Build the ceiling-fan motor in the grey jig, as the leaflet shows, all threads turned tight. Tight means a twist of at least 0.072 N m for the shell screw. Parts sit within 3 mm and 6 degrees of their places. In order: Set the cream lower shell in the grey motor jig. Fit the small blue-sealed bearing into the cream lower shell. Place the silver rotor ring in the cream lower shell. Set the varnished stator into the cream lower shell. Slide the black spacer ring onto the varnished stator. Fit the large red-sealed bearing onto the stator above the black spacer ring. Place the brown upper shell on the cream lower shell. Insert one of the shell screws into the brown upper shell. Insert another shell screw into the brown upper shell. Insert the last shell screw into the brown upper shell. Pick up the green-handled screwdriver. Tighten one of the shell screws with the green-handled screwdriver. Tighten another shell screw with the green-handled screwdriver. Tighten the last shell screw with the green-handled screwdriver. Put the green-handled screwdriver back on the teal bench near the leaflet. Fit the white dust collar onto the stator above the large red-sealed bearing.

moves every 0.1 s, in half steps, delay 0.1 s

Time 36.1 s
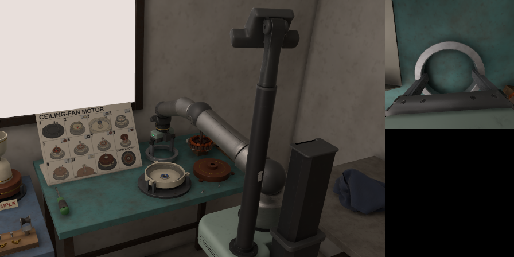C524 R474732689501600500574500568109e512645612

R520422462
R519428453
R514442436
R514456422
R509478408
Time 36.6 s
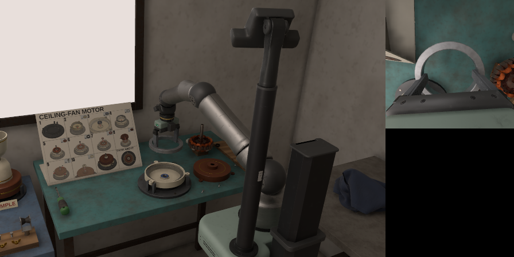C524 R478714678500600500574500568109e513621601

R505494402
R501504400
R501506400
R501508400e499458440
R501508400e501464441
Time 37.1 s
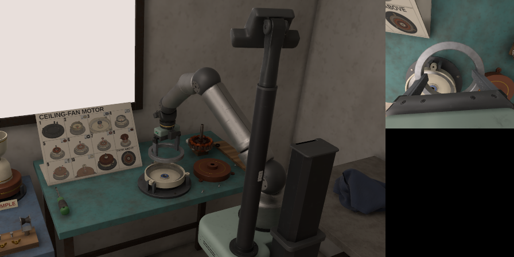C524 R480713651500600500574500567109e514604584

R501506407e505468451
R502506423e507474461
R501512448e501488477
R499518471497500499500e496500491
R499510488
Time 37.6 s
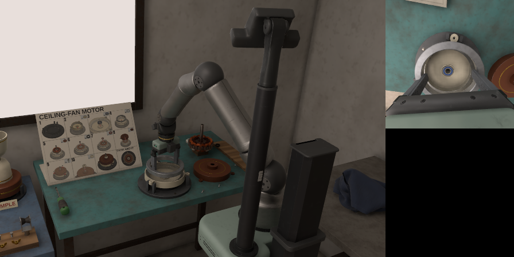C524 R480716629500600500574500568109e514596572

hold
hold
hold
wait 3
R500498500
R503502501499500498500
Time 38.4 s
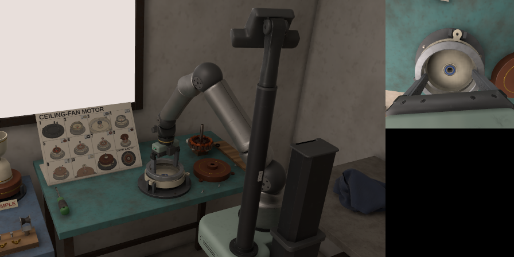C524 R480718627500600499574500567109e514597572

R503504501498500497500
R500506500
R500506500
R500504500
R500504500
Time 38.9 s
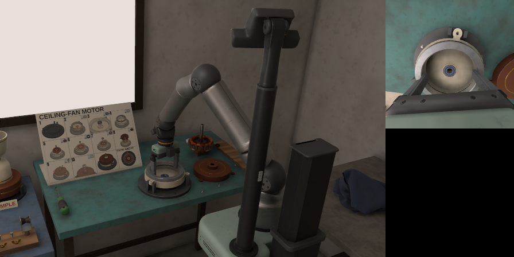C524 R480720627502600498574500567109e512598573

R500504500
R500504500
hold
hold
R502502499500500500490
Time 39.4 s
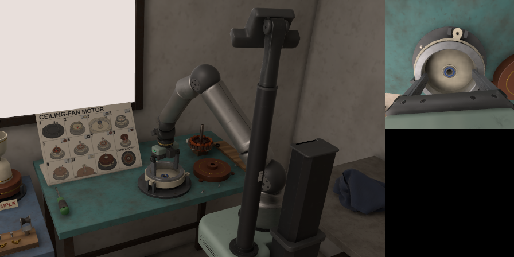C524 R480721627502600498574500567109e512599574

R502502499500500500490
R500500500500500500490
hold
hold
hold
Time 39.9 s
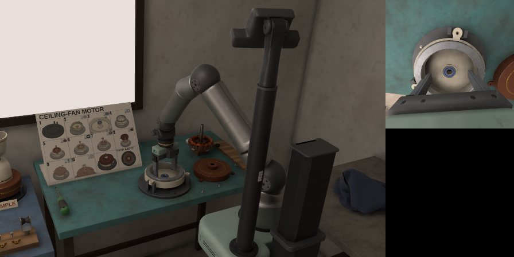C524 R480722627502600498574500567088e512599574

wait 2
R501478502
R504456509500500500495
R516440530
R530434557500500500495
R541434581
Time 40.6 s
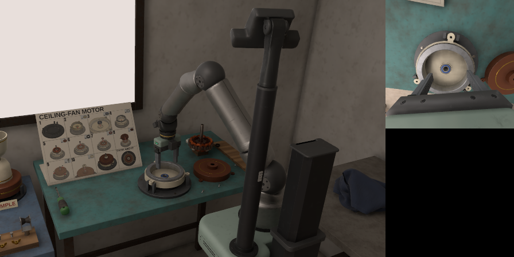C524 R483712632502600498574500567078e516596573

R548440593500500500493
R551446601
R552450600500500500494
R555458603
R554468606501500502493
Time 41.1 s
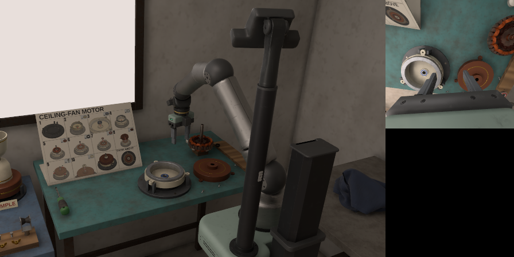C524 R496696658502600498574500568065e523596582

R555478608e512538562
R556488609503500501493
R555498611
R555504608500500500495
R549508595
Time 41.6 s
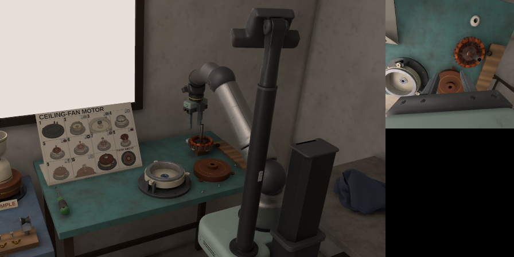C524 R512692688501600499574500568046e528607601

R540508579503500501500
R526514552
R515520529
R505514514
hold
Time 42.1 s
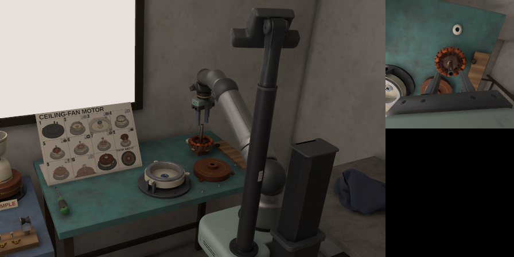C524 R520696704501600499574500568046e534622616

hold
hold
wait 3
R502514499
R502528499501500502500
R502540499
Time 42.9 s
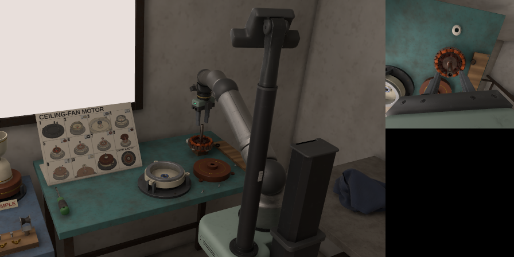C524 R520697704501600500574500568046e534623616

R502542499
R500540500
R500532500
R500522500
R500514500
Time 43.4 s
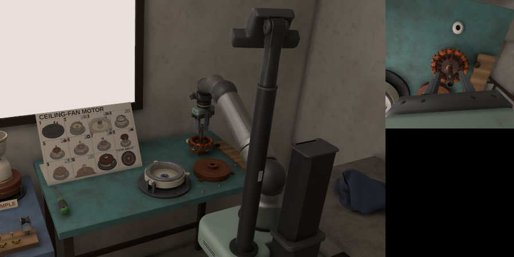C524 R520707704500600500574500568046e534625617

R500508500
hold
hold
R500500500500500500460
R500500500500500500460
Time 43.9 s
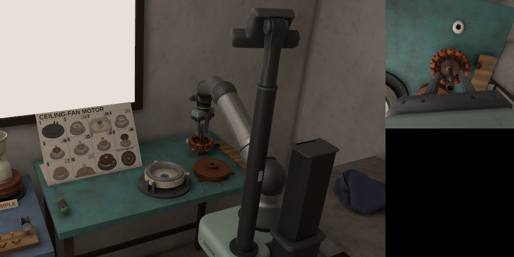C524 R520709704500600500574500568046e533626617

R500500500500500500460
R500500500498500501484
hold
R500500500500500500500
hold
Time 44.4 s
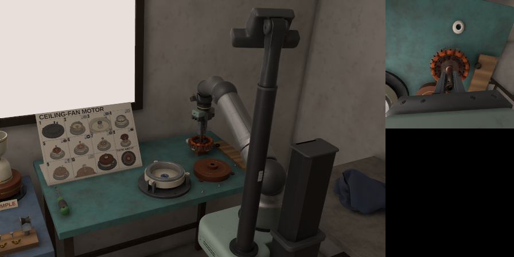C524 R520709704499600500574501568017e534626618

hold
R500488500
R500476500
R500462500
R499454498
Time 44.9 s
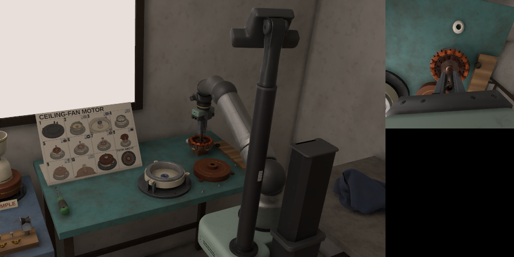C524 R520707704500600499574501568017e534626618

R495446493
R489444481
R477450453
R463456429e472432439
R455456414
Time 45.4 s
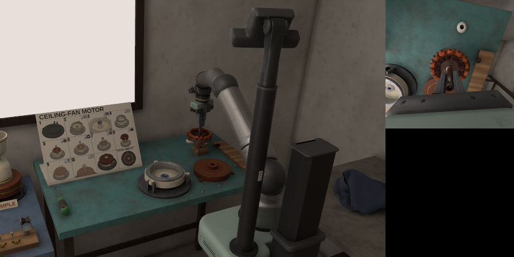C524 R517696697500600500574500568017e533617612

R454456413
R457460413
R454462413
R455470410
R453478408501500502500
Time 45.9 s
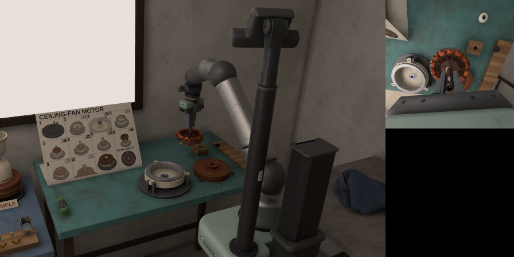C524 R504687673500600500574500568017e528600593

R452486407
R452492409
R453502411
R453508408
R453510408e492484450
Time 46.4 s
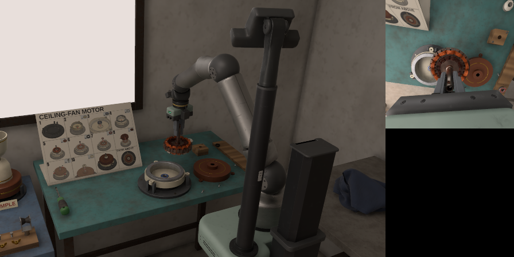C524 R491687648499600501574500567017e527590576

R456514411
R460524425
R469532441
R484532467
R495528486
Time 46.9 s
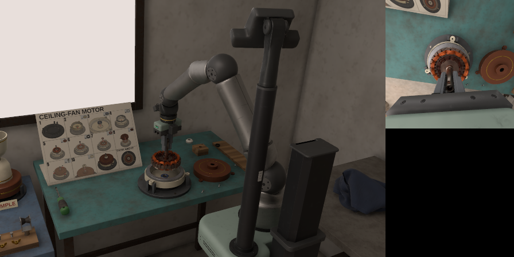C524 R480696628499600500574500568017e524587565

R502514499
hold
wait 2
R500492500
hold
hold
